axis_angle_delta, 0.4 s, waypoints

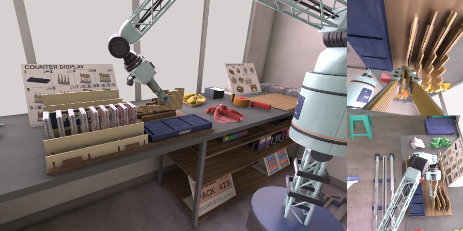R 751 311 109, -35 -56 -75, 85 -52 0, 4. Base. Camera 306 1095 354, 42 -84 -34, -89 -46 4

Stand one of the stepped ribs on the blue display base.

position: -5.5 -0.5 3.8; rotation: 0.64 -0.28 -0.71 27.0; gripper: 0.0
base: 0.0 0.0 0.0
